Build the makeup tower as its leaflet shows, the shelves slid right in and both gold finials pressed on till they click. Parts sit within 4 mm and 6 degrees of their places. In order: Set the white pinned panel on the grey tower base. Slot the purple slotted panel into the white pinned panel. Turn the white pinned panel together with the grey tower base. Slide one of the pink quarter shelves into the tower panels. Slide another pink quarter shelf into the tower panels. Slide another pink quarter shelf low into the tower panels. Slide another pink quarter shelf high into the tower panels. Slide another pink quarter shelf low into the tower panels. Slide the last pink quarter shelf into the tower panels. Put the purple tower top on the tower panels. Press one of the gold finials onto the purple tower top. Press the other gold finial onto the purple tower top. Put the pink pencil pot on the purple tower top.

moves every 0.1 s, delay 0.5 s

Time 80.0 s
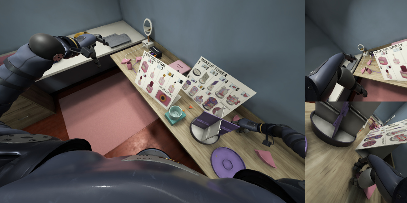C559 R647683303500600500432500574024t515528624i524567625m506567625r490541566l478539560e629585240 L436578365511591541477542412096t515512623i524395624m506394625r490460566l479461560e368570273 E509559

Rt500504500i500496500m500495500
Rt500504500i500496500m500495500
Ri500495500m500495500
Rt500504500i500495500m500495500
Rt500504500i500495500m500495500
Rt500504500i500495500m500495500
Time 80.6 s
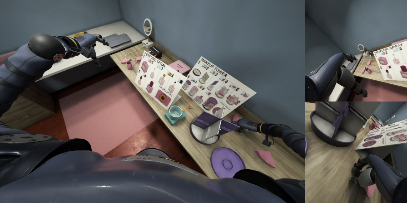C559 R647683303500600500432500574014t515533624i524562625m506561625r490541566l478539560e629585240 L436578365511591541477542412096t515512623i524395624m506394625r490460566l479461560e368570273 E509559

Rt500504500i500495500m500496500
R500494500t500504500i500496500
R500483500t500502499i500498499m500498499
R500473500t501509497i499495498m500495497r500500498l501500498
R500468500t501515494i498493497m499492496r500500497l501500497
